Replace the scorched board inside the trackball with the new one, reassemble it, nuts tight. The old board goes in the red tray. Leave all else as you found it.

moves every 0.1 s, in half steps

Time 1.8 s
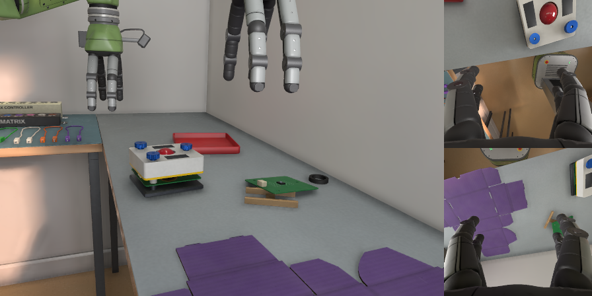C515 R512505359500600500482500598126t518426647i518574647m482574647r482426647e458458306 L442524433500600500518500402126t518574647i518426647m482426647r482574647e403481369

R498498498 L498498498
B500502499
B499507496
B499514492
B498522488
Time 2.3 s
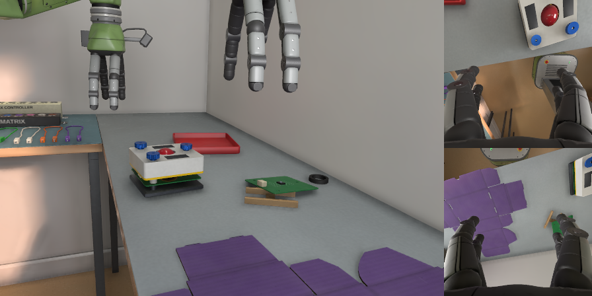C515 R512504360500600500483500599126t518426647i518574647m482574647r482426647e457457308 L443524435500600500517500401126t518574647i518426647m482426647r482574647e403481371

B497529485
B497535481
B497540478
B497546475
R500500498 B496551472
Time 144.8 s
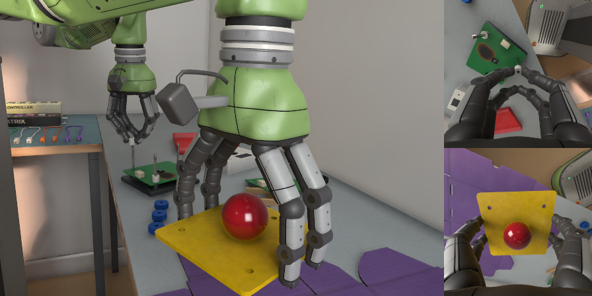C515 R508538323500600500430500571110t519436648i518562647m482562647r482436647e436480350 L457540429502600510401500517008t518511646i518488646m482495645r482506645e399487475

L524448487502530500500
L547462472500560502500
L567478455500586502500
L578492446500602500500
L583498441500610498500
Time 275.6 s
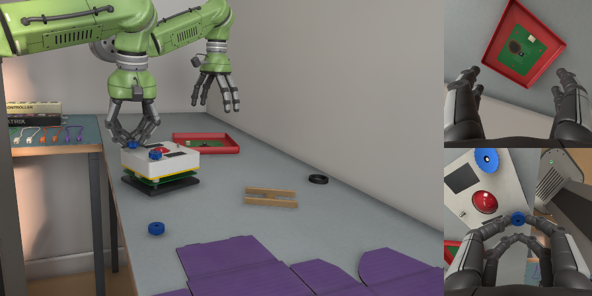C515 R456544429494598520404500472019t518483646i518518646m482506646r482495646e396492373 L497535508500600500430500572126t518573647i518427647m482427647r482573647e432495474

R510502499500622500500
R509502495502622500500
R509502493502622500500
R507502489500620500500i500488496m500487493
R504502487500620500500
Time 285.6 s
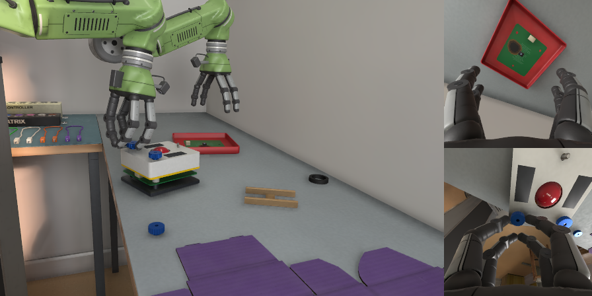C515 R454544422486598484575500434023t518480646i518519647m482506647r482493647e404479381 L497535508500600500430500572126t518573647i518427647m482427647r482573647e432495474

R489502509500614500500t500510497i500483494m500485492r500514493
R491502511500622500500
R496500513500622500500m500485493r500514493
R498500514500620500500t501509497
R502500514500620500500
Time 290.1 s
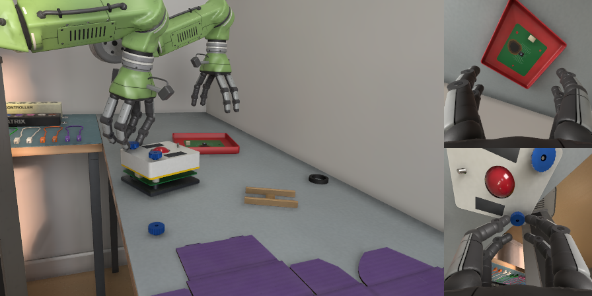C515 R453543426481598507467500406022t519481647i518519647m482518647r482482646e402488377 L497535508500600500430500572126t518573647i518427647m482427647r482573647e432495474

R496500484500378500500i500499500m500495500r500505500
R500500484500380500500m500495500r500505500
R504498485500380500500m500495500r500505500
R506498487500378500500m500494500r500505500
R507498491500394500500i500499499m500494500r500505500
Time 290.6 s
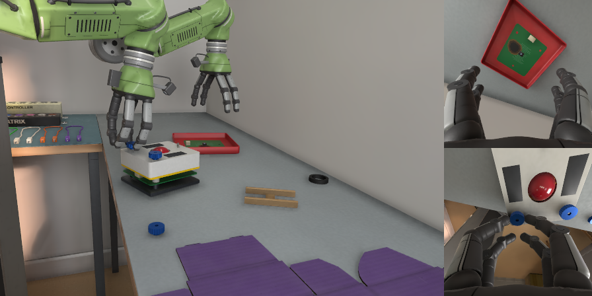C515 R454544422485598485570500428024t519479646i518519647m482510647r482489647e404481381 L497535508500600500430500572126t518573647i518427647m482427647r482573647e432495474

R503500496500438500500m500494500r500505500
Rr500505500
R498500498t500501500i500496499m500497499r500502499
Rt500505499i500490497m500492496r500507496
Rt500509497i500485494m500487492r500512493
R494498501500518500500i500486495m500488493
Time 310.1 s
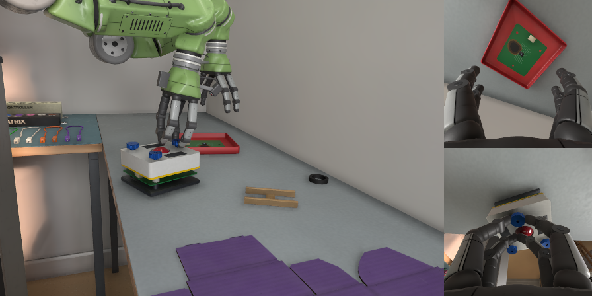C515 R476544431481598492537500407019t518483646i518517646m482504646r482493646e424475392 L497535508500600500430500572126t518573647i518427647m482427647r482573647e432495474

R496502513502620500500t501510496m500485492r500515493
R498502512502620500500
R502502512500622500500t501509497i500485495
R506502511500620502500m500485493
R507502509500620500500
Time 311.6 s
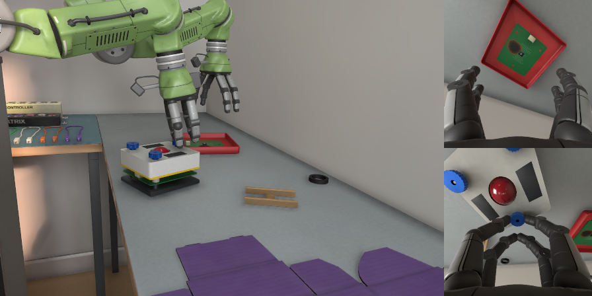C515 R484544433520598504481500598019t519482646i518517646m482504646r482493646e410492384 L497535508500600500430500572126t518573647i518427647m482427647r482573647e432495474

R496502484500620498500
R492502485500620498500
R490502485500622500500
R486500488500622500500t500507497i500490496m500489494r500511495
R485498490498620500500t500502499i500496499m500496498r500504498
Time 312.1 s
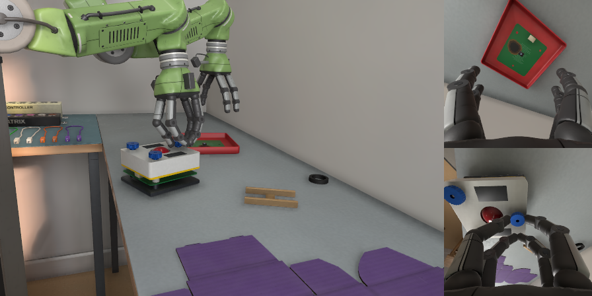C515 R482544429513598484579499561019t519482646i518517646m482504646r482493646e415490390 L497535508500600500430500572126t518573647i518427647m482427647r482573647e432495474

R485498494498604500500t500499500i500501500m500501500r500499500
R496498499500522500500t500498500m500501500r500499500
R504498501500434500500t500498500i500501500m500502500r500499500
R509498505500388500500t500498500i500502500m500502500r500498500
R509498509500380500500t500495500i500505500m500507500r500493500
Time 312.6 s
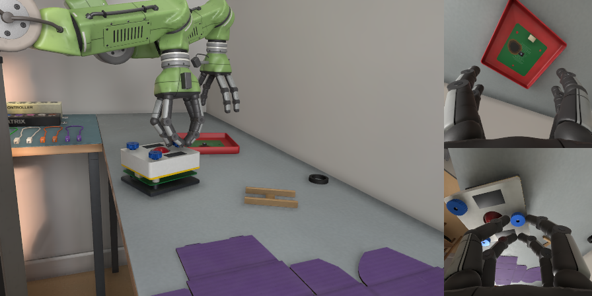C515 R482544429513598484578500563025t518479646i518520646m482507647r482491646e415490390 L497535508500600500430500572126t518573647i518427647m482427647r482573647e432495474

R507498511500378500500t500496500i500506500m500512500r500488500
R504498512502380500500t500499500i500503500m500514500
R502500512502380500500t500502500i500499500m500510500r500493500e483500476
R500498512500380500500i500497500
R494498513500380500500
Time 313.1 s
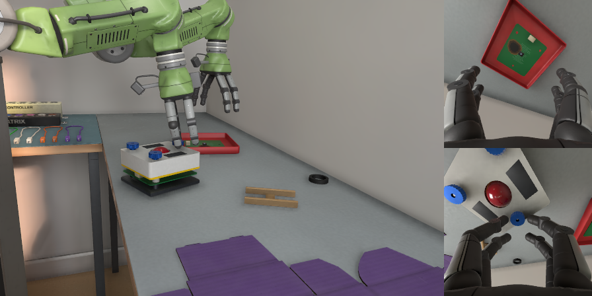C515 R484543433520598504479500598029t518478646i518523646m482521647r482479646e410491384 L497535508500600500430500572126t518573647i518427647m482427647r482573647e432495474

R489500511500380500500i500499500
R489498509502378500500
R487500508502378500500
R485498506500380498500
R484498500500380498500t500502500i500498500m500497500r500503500
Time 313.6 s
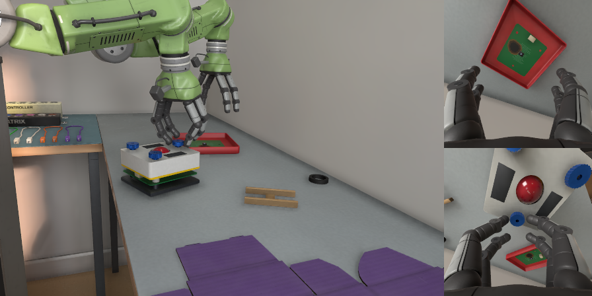C515 R480544437505598520403500525028t518478646i518522646m482522647r482478646e412489383 L497535508500600500430500572126t518573647i518427647m482427647r482573647e432495474

R484498498500378500500t500504500i500495500m500495500r500505500
R483500494500378500500t500504500m500495500
R485498492500380500500t500504500i500495500m500495500r500505500
R487498490500380500500t500499500i500501500m500495500r500505500
R488498487500380500500m500495500r500505500
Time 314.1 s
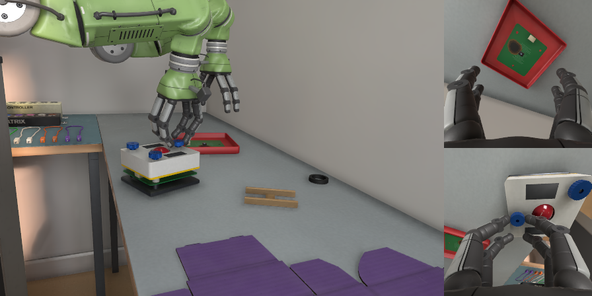C515 R476544435484598513435500424022t519481647i518519647m482515647r482485647e420483387 L497535508500600500430500572126t518573647i518427647m482427647r482573647e432495474

R492498487500378500500m500495500r500505500
R494498485500378500500i500499500m500495500r500505500
R498498484500378500500m500495500r500505500
R500498484500378500500i500499500m500495500r500505500
R504498485500380500500m500495500r500505500
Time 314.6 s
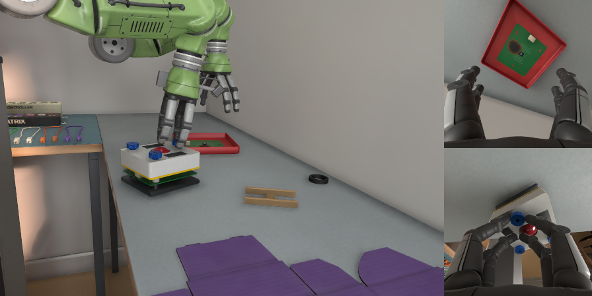C515 R476543431481598491539500408024t519480646i518520647m482508647r482492647e424476392 L497535508500600500430500572126t518573647i518427647m482427647r482573647e431495474

R506498487500380500500t500503499i500495498m500496498r500503498
R507500491500394500500t500507498i500489496m500492495r500508495
R500500498500476500500t500511497i500484494m500486493r500514493e501486504 Le502502500
R493500505502566500500i500483494m500486493
R489502509502612500500m500487494r500513494
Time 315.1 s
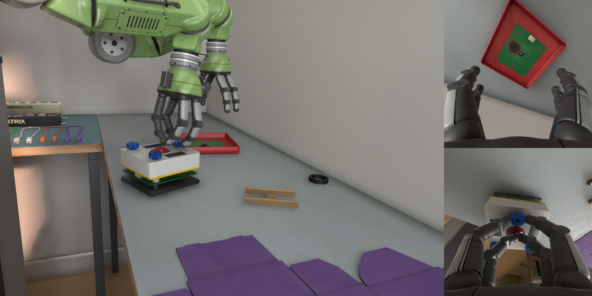C515 R476544429486598485573500432019t518483646i518518646m482505646r482494646e423473393 L497535508500600500430500572126t518573647i518427647m482427647r482573647e432495474

R491502511500622500500
R492502513500622500500i500485495
R496502515500622500500
R500502514500620500500
R502502512500620500500
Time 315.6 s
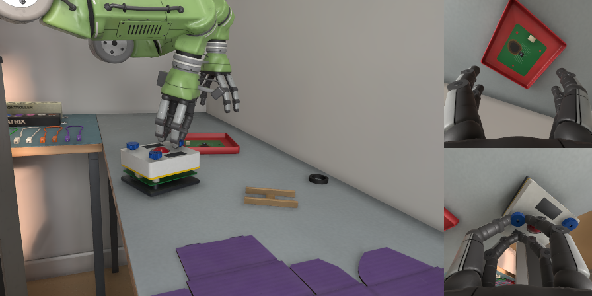C515 R475544434480598505471500404019t518483646i518518646m482505646r482494646e422480389 L497535508500600500430500572126t518573647i518427647m482427647r482573647e432495474

R506500511502620500500
R507502509502622500500
R511502507500622500500
R510502503500620500500
R512502500500620500500
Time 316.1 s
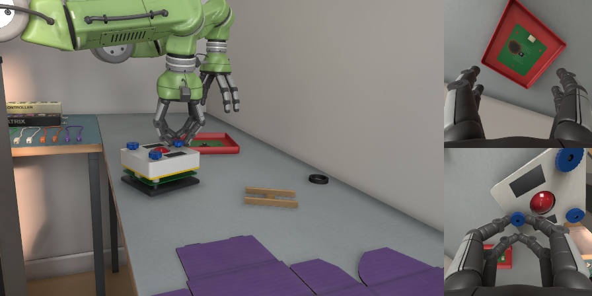C515 R479544437496598520402500482019t518482646i518517646m482505646r482494646e415487384 L497535508500600500430500572126t518573647i518427647m482427647r482573647e432495474

R512502496502622500500
R511500493502622500500
R511502491500622500500
R509502489500620500500
R504500485500620498500
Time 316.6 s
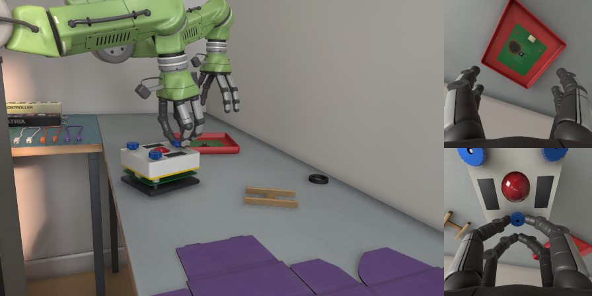C515 R483544435516598512440500580019t518482646i518517646m482505646r482494646e410491383 L497535508500600500430500572126t518573647i518427647m482427647r482573647e432495474

R502500484500622498500
R500502484500620500500
R496502484500620500500
R492500485500620500500
R490500485500622500500
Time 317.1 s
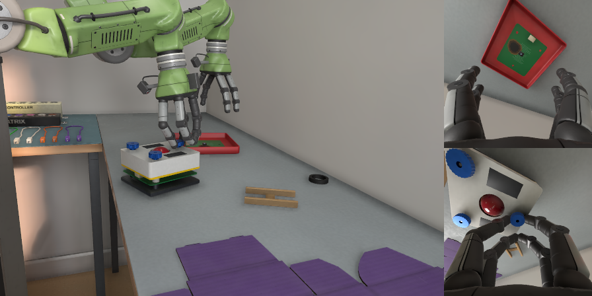C515 R483544431519598491545500589019t518482646i518517646m482505646r482494646e412490387 L497535508500600500430500572126t518573647i518427647m482427647r482573647e432495474

R486500488500622500500t500507497i500489496m500490495r500510495
R485498490500622500500t500502499i500496499m500497499r500503499
R485496494500612500500t500499500i500501500m500501500r500499500
R490496497500570500500t500498500m500501500r500499500
R494498499500526500500t500498500i500501500m500502500r500498500
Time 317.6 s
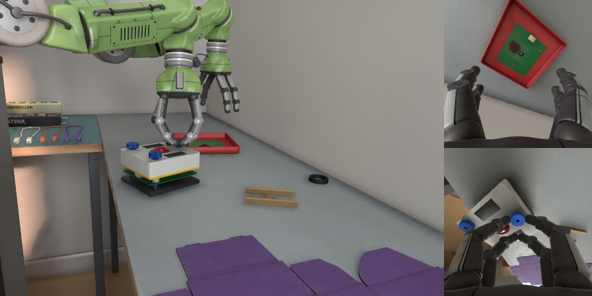C515 R480544428503598479599500513023t518481646i518519647m482507646r482493646e418488392 L497535508500600500430500572126t518573647i518427647m482427647r482573647e432495474

R498498498t500498500i500502500m500502500r500498500
Rt500495500i500505500m500507500r500493500
Rt500497500i500505499m500513500r500487500
Rt500499500i500503499
R500498498500496500500t500502500i500499500
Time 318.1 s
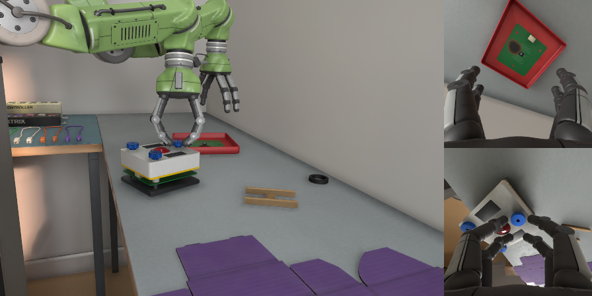C515 R480544428502598479599500511032t518476646i518524646m482518646r482482646e419488392 L497535508500600500430500572126t518573647i518427647m482427647r482573647e432495474

R502498500500460500500m500504501r500496501
R508498503500414500500
R509498505500388500500
R507500507502380500500i500499500
R507500509502380500500
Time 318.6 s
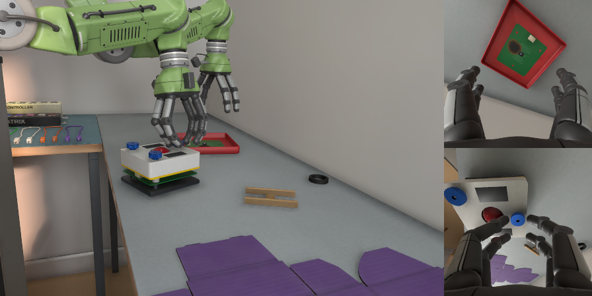C515 R482543430515598487565500576028t518478646i518523646m482522647r482478647e414490389 L497535508500600500430500572126t518573647i518427647m482427647r482573647e432495474

R506498511500380498500
R502498514500380498500
R498500512500380500500
R496500513500380500500
R491498511500380500500
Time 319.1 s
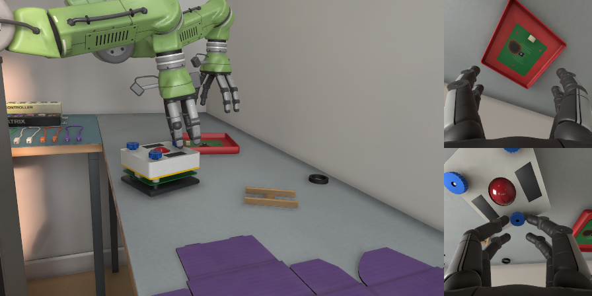C515 R483544434519598508462500592028t518478646i518522646m482522647r482478647e410491383 L497535508500600500430500572126t518573647i518427647m482427647r482573647e432495474

R489498509500380500500
R487498508500378500500
R484500504500378500500
R484498502502380500500t500501500i500499500m500498500r500502500
R484498500502380500500t500504500i500496500m500494500r500506500
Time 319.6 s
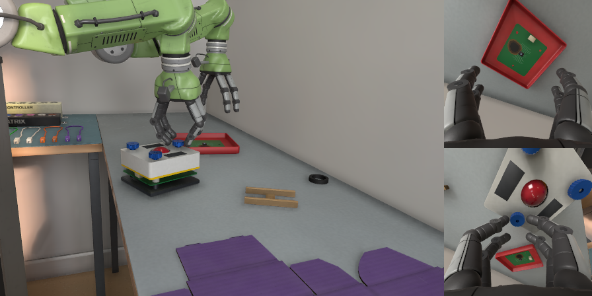C515 R480544436501598521400500507027t518479646i518522646m482522647r482478647e413489383 L497535508500600500430500572126t518573647i518427647m482427647r482573647e432495474

R485498496500378500500t500504500i500496500
R485498492500378500500t500504500i500496500m500494499r500506499
R485498490500380500500t500499500i500501500m500494500r500506500
R486500488500380500500m500495500r500505500
R490500487500378500500m500495500r500505500
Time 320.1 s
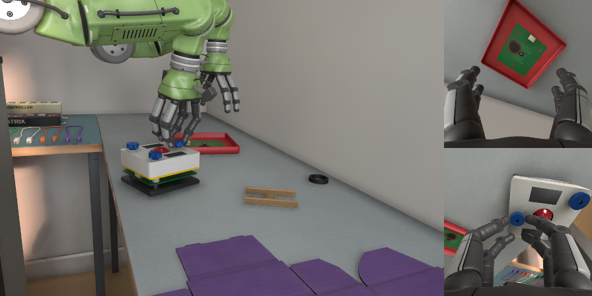C515 R476544434482598511449500414024t518480647i518520647m482513647r482487647e421483388 L497535508500600500430500572126t518573647i518427647m482427647r482573647e432495474

R494498485500378500500m500494500r500505500
R498496484500380500500m500495500r500505500
R500498484500378500500m500495500r500505500
R504498485502378500500t500502500i500498500m500498499r500502499
R506498487502378500500t500506498i500491497m500492496r500507496
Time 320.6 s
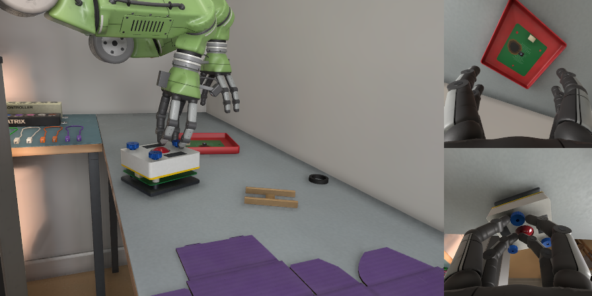C515 R476543430482598489555500416024t518480647i518520647m482507647r482493647e424475393 L497535508500600500430500572126t518573647i518427647m482427647r482573647e432495474

R509498489500386500500t500510496i500486495m500487493r500513493e491472509 Le502502502
R501500496500460500500t500511496i500485495m500486493r500514493
R492502503500552498500
R489502507500606498500t500509497
R489500509500620500500
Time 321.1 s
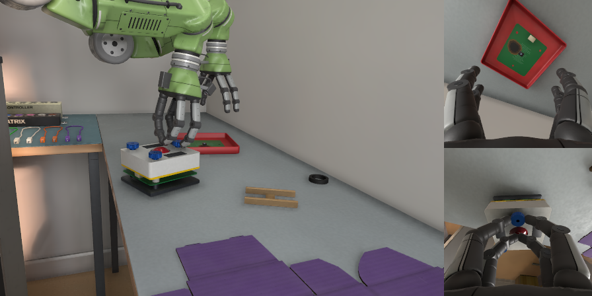C515 R476544430484598487560499420019t518483646i518518646m482505646r482494645e424474393 L497535508500600500430500571126t518573647i518427647m482427647r482573647e432495474

R491502511500622500500
R496502513500622500500
R498500512500622500500
R502500512502620500500
R504502512502620500500
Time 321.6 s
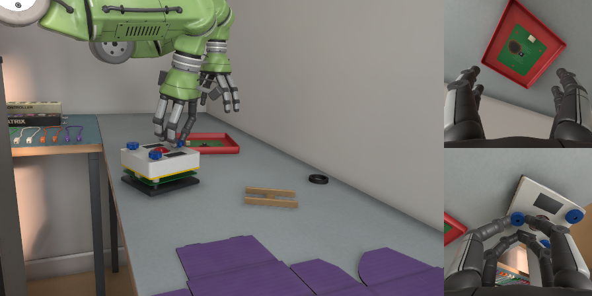C515 R476544434482598509455500411019t518482646i518518646m482505646r482494645e421481388 L497535508500600500430500572126t518573647i518427647m482427647r482573647e432495474

R507502509500620500500
R509500507500622500500
R511500505500622500500
R512502502500620500500
R512502498500620500500
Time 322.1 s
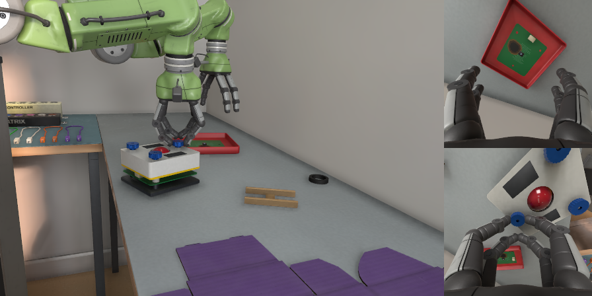C515 R479544437500598520400500500019t518482646i518517646m482505646r482494645e414488383 L497535508500600500430500572126t518573647i518427647m482427647r482573647e432495474

R511500494500622500500
R511500491500622500500
R509500489500622500500
R506500487500620498500
R504500485500620498500
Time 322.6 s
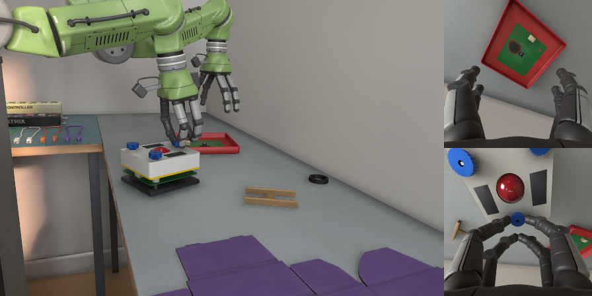C515 R483544434518598509455500589019t518482646i518518646m482505646r482494645e410491383 L497535508500600500430500572126t518573647i518427647m482427647r482573647e432495474

R500500484500622500500
R498500484500622500500
R494502485500620500500
R492500485500622498500
R488500487500622498500t500508497i500488496m500489495r500511495
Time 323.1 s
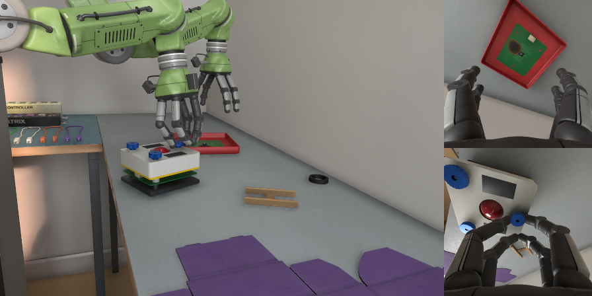C515 R483544430516598487561500580019t518483646i518518646m482505646r482494645e413490388 L497535508500600500430500572126t518573647i518427647m482427647r482573647e432495474

R487498490500620500500t500503499i500495499m500495498r500505498
R485496492500614500500t500499500i500501500m500501500r500499500
R494496497500540500500m500501500r500499500
R504498501500448500500t500498500i500501500m500502500r500498500
R509498505500394500500t500498500i500502500m500502500r500498500
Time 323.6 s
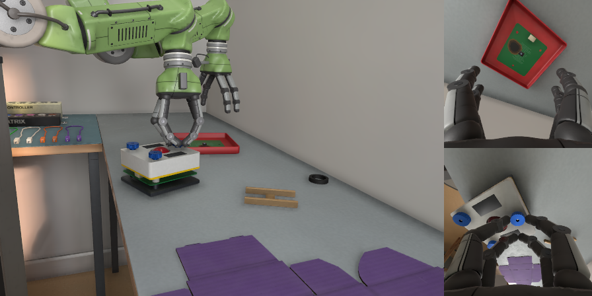C515 R481544429508598481591501541023t518480646i518519646m482507646r482492646e417488391 L497535508500600500430500572126t518573647i518427647m482427647r482573647e432495474

R509498507502380500500t500496500i500504500m500505500r500495500
R507498511502378500500t500496500i500505500m500511500r500489500
R506498513500378498500t500498500i500503500m500512500r500488500
R502498514500380498500t500501500i500501500
R498500512500380500500i500498500m500505501r500495501
